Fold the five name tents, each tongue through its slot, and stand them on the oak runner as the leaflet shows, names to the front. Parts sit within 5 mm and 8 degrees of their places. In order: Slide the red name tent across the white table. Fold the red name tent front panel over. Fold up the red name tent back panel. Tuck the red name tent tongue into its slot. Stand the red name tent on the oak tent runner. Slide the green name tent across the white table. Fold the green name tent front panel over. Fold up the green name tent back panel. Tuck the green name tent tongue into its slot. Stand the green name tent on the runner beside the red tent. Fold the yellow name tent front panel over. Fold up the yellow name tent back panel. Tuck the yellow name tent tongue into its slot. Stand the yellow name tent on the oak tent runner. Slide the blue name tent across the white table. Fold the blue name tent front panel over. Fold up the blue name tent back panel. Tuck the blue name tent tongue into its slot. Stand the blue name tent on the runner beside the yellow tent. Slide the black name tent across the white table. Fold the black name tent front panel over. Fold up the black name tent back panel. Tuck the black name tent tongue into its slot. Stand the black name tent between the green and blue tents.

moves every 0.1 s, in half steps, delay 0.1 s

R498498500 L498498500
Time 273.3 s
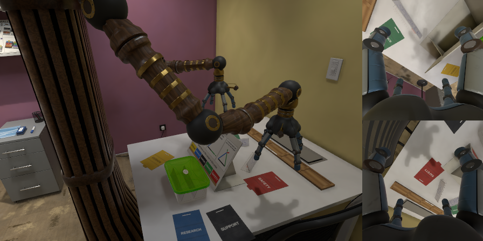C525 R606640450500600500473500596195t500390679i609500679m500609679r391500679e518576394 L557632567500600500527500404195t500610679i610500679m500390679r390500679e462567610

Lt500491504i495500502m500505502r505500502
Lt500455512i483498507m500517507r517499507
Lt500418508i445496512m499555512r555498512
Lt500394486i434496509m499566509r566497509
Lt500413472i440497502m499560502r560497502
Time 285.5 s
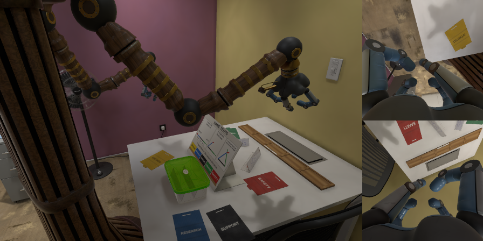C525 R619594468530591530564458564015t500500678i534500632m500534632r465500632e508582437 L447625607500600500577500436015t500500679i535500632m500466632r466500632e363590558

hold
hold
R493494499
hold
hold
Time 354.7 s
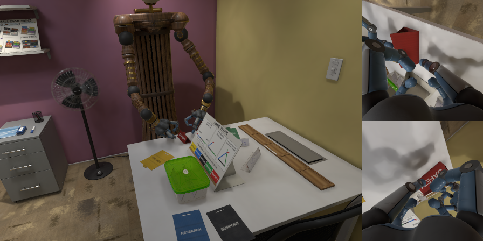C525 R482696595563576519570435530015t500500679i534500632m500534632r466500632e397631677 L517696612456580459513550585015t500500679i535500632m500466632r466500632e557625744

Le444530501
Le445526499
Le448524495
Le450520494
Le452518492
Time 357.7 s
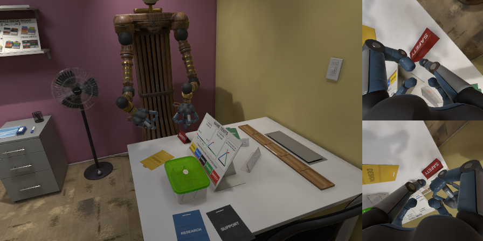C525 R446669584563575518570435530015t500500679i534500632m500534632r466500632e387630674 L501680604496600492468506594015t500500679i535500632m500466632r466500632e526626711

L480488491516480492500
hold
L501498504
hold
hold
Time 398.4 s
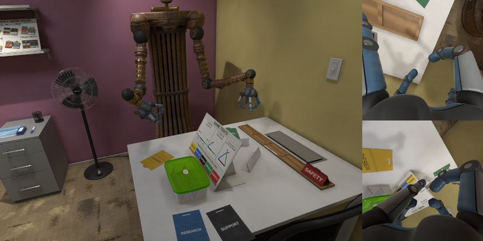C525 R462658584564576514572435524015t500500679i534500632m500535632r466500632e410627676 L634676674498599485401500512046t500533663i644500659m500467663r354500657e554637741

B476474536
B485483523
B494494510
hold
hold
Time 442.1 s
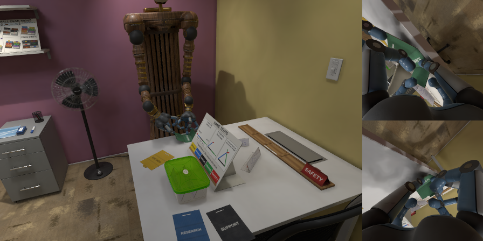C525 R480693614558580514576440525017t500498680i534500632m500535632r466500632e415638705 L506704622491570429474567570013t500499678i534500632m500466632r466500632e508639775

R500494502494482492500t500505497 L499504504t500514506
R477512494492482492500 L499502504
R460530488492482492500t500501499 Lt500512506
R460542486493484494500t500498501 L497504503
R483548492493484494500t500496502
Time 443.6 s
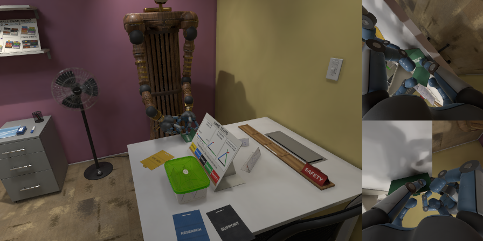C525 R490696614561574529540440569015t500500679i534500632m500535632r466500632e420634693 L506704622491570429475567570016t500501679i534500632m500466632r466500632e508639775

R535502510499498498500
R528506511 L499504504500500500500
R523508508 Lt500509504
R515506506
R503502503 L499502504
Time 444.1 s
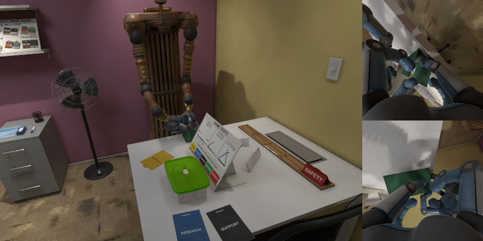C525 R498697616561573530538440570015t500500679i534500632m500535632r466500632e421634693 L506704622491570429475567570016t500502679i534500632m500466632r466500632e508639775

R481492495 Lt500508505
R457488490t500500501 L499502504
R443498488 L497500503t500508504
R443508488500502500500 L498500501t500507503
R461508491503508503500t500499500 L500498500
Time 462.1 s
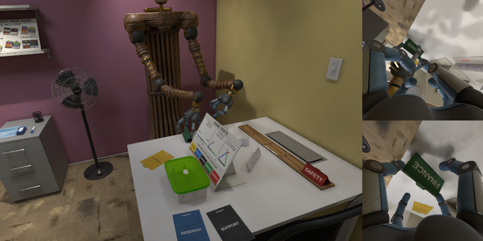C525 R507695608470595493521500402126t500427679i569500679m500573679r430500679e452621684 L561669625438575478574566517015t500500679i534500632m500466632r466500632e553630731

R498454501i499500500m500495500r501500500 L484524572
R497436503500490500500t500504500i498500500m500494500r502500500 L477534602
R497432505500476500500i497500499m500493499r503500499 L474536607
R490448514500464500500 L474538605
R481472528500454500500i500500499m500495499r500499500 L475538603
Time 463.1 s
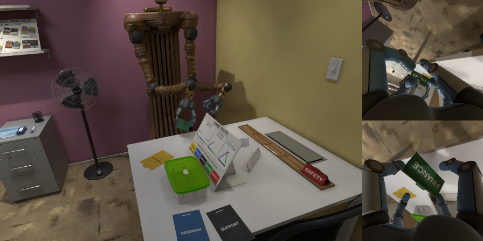C525 R500678621481595475578499438126t500427679i569500679m500573679r430500679e433634701 L550689678438575477574566516015t500500679i534500632m500466632r466500632e519640767

R470502548502448500500i499500500m500495500r501500500 L492512533
R470502546502448500500 L499502506
R470500546500448500500
R470500548498448500500
R468500548498448501500
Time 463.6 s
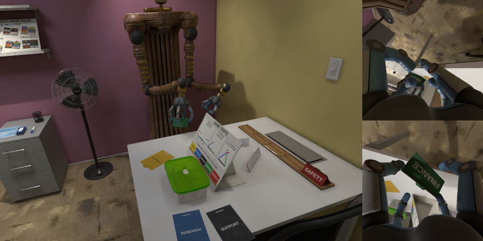C525 R493678634496595470599499485126t500427679i568500679m500573679r430500679e418639719 L550691683438575478574566517015t500500679i534500632m500466632r466500632e517640769

R468500548500448502500m500496500
R470500548500448500500
R470500546500448500500i501500500
R470500546500448500500r499500500
R470500546500448500500
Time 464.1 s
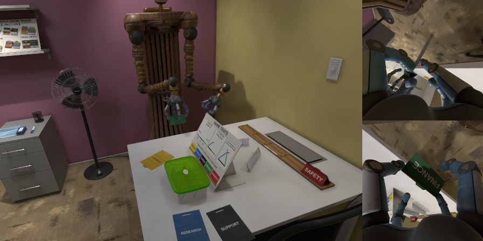C525 R485678647511595471593500536126t500427679i568500679m500573679r430500679e405640736 L550691683438575478574566517015t500500679i534500632m500466632r466500632e517640769

R468500546500448500500
R470500546500448500500
R470500546500448500500i499500500m500495500r501500500
R477500534500462500500
R490498516
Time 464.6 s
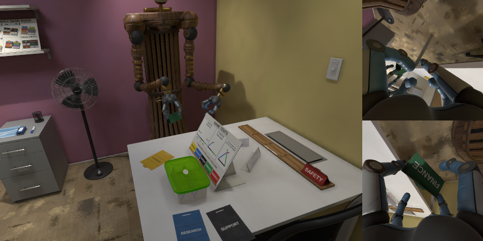C525 R478678659523595479567500574126t500427679i568500679m500573679r430500679e394638748 L549691683438575478574566517015t500500679i534500632m500466632r466500632e517640769

hold
R500500500
Rm500496500
Ri501500500r499500500
Rm500497500
Rt500502500 L497498503
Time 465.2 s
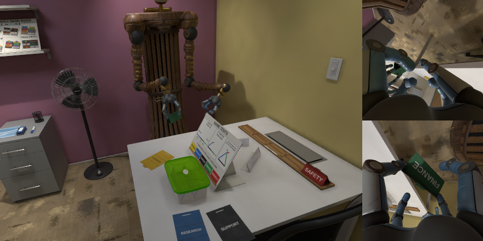C525 R478678659523595479566500575126t500427679i568500679m500573679r430500679e394638748 L550691683438575478574566517015t500500679i534500632m500466632r466500632e517640769

Rm500496500
Rt500503500i499500500m500495500r501500500
Rt500504500i498500500m500494500r502500500
hold
Rt500504499 B501500501
Ri500500499m500496500r500500499 L500498502 B505499509
Rt500502500i501500500r499500500 B512499522
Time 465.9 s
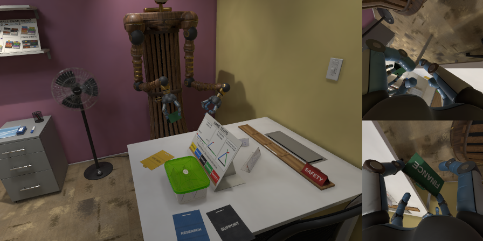C525 R479678659524595479566500575125t500428679i567500679m500573679r431500679e394638747 L550691683438575478574566517015t500500679i534500632m500466632r466500632e517640769

Ri502500500m500497500r498500500 B521499536
Ri502500500r498500500 B528498548
Ri502500500r498500500 B534498558
Ri501500500r499500500 B538499565
Rt500504500i498500500m500494500r502500500 B540499570
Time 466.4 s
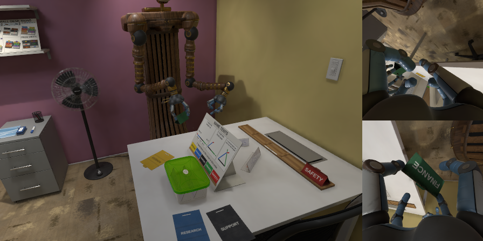C525 R501678650527595484552500585126t500427679i569500679m500573679r429500679e405638719 L567691686443575467570565529015t500500679i534500632m500466632r466500632e520640764

Rt500505500i496500500m500493500r503500500 B540498571
Rr504500500 B539498569
Ri499500500r502500500 B536499563
Rt500503500i501500500m500495500r499500500 B531499554
Ri502500500m500496500r498500500 B525499544
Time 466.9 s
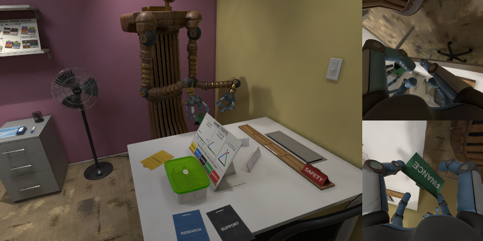C525 R537678645530595491529500596125t500428679i566500679m500572679r432500679e425638688 L591691697453575454560566546015t500500679i534500632m500466632r466500632e526640760

Rt500502500i503500500r497500500 B517499531
Rm500497500 B509499516
Ri502500500r498500500 B504498508
Rm500497499 B506495514
Rt500503499i499500500m500495499r501500500 B512491527
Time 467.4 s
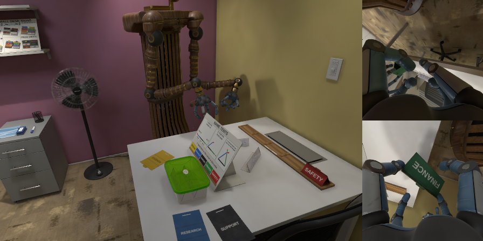C525 R549678646530595494520500598126t500428679i569500679m500573679r430500679e432637679 L598691702457575450555566551015t500500679i534500632m500466632r466500632e526640759

Rt500504499i497500500m500493499r503500500 B519488540
B524485551
Ri499500500m500495500r501500500 B529482561
Rt500503500i501500500m500496500r499500500 B532480568
Rr498500500 B533479571
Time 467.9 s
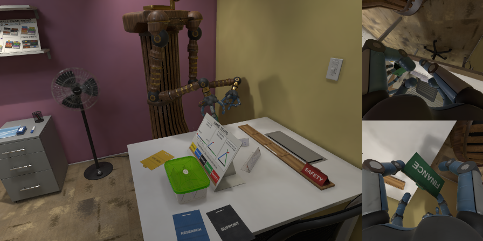C525 R565678646531595499504500600125t500428679i567500679m500572679r432500679e444638661 L605691709466575444546566560015t500500679i534500632m500466632r466500632e525640755

Rt500502500i502500500m500497500 B533479571
Ri502500500r498500500 B531481568
B528483562
Rt500502500 B525484553
B520487542
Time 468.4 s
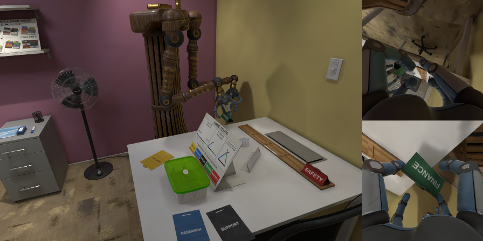C525 R593678653530595508476500597126t500427679i569500679m500573679r429500679e474638632 L613691725483575436528566570015t500500679i534500632m500466632r466500632e524640745

Rt500503500i499500500m500496500r501500500 B513491529
Rt500504500m500495500 B506496515
Ri498500500r502500500
Ri499500500
Rt500503500m500496500r500500499
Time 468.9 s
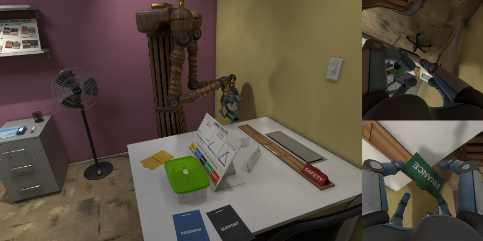C525 R600678656529595510468500595125t500428679i568500679m500573679r430500679e480637627 L615691729488575435522566572015t500500679i534500632m500466632r466500632e524640744

Rt500502500i501500500r499500500
Rm500497500r498500500
Ri502500500
Rt500502500
hold
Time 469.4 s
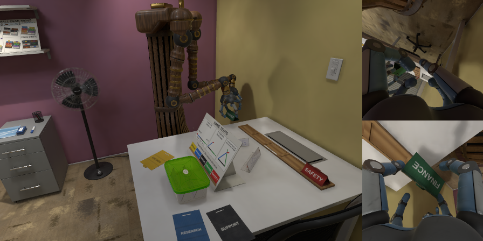C525 R600678656529595510468500595126t500427679i569500679m500573679r429500679e481638627 L615691729488575435522566572015t500500679i534500632m500466632r466500632e524640744

Rt500503500i499500500m500496500r501500500
Rt500504500i498500500m500494500r502500500
R512498471i497500500
R534496425i498500500
R547494399t500503500i500500499m500495500
R548494394t500502500i501500500m500496500r499500500
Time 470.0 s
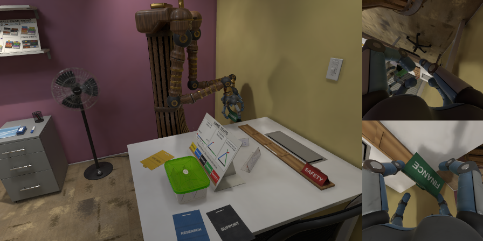C525 R606678642529595510468500595125t500428679i567500679m500573679r431500679e485639628 L615691729488575435522566572015t500500679i534500632m500466632r466500632e524640744

R544494395i502500500m500497500r498500500
R543494398
R545494397i502500500
R545494397i501500500
R545494397i499500500m500496500r501500500
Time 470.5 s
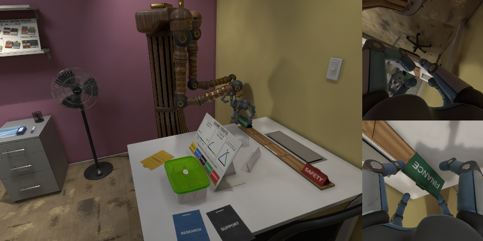C525 R619677613529595511468499595126t500428679i569500679m500573679r429500679e501640628 L615691729488575435522566572015t500500679i534500632m500466632r466500632e524640744

R545494397t500504500i498500500m500495500r502500500
R543494398m500494500
R544494400
R546494399t500503500m500495500r499500500
R545492397t500502500i501500500m500496500
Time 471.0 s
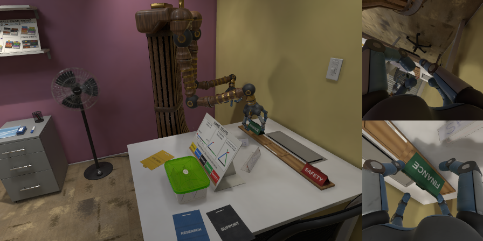C525 R631676584529595511468499595125t500428679i568500679m500573679r431500679e523639623 L615691729488575435522565572015t500500679i534500632m500466632r466500632e524640744

R543492398
R544494400i502500500m500497499r499500500
R543494398r499500500
R545492397m500497500
R546492399m500496500
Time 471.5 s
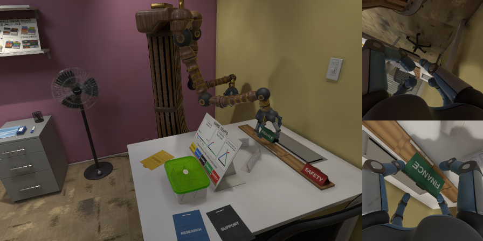C525 R644674555529595512468498595126t500428679i569500679m500573679r430500679e545631612 L615691729488575435522565572015t500500679i534500632m500466632r466500632e524640744

R546492399t500503499i499500500m500495500r501500500
R546492399i498500500m500494500r502500500
R546492399
R547492399i499500500m500495500r501500500
R546492399i501500500m500496500r499500500
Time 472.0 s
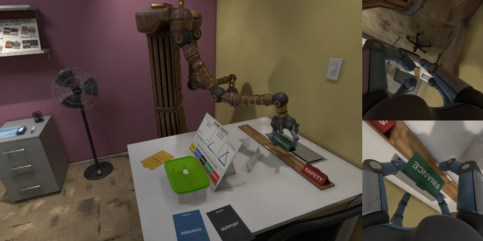C525 R657673527529595512468498595125t500427679i568500679m500572679r431500679e565616594 L615691729488575435522565572015t500500679i534500632m500466632r466500632e524640744

R533494426t500502500m500497500
R512494469r498500500
Ri502500500m500497500
Rm500498500
Ri501500500
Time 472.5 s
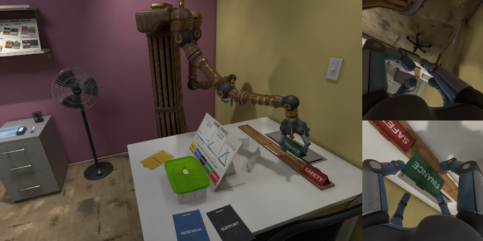C525 R661672517529595511468499595126t500427679i569500679m500573679r429500679e569609586 L615691729488575435522565572015t500500679i534500632m500466632r466500632e523640744

Rt500503500i499500500m500496500r501500500
R501500502t500504500i497500500m500494500r502500500
R501500504
R501498504
Rt500503500i501500500m500496500r499500500
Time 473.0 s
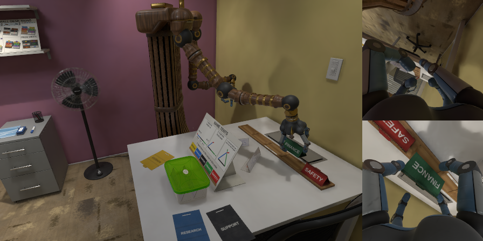C525 R661673517529595510468500595125t500428679i567500679m500572679r431500679e570609586 L615691729488575435522565572015t500500679i534500632m500466632r466500632e523640744

Rt500502500m500497500
Ri502500500
R501504502499500498500i502500500m500497500r498500500
R506532507502502491500t500502500m500498500
R511560509502502487500e495508506
R506570507501500489500t500503500i499500500m500496500r501500500e498502501
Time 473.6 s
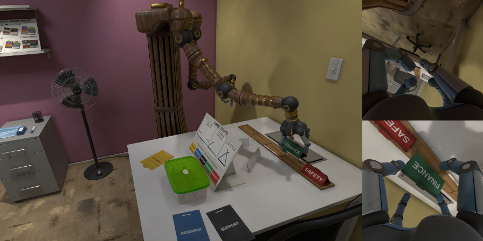C525 R663678518533594511469500595126t500427679i569500679m500573679r429500679e569610587 L615691729488575435522565572015t500500679i534500632m500466632r466500632e523640744

R501562504t500504500i497500500m500494500r503500500e500496494
R498534501t500505500i496500500m500493500r504500500e500498494
Rt500504500i498500500
R497496503t500503500m500495500r500500501
Ri502500500m500496500r498500500
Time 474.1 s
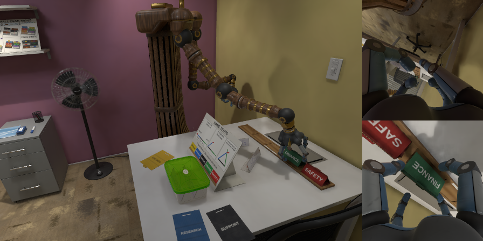C525 R664689518536593511469501595125t500428679i566500679m500572679r432500679e568610587 L615691729488575435522565572015t500500679i534500632m500466632r466500632e523640744

R499500502t500502500i503500500m500497500r497500500
R499508502
R499514502
R499516502t500502500m500497500r499500500
R499512502m500496499r501500500
